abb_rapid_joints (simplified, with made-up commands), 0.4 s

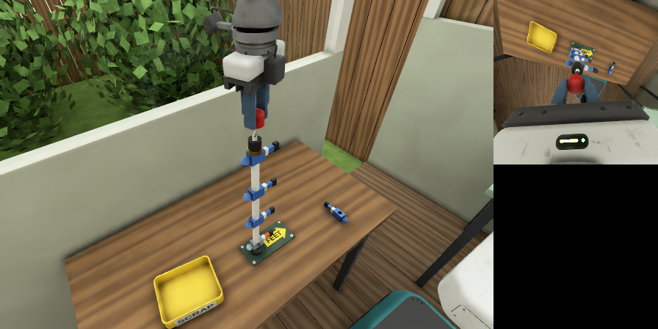R joints -43 33 62 0 84 -162, 519 421 491, 0 0 -100, 42 -91 0, 31. Torso joints 529. Camera 174 643 751, 64 -37 -68, -52 -85 -3
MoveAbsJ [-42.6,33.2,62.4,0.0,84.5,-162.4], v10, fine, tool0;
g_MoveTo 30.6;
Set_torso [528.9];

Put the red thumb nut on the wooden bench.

MoveAbsJ [-49.1,25.9,76.5,-0.3,77.5,-128.6], v300, fine, tool0;
g_MoveTo 0.6;
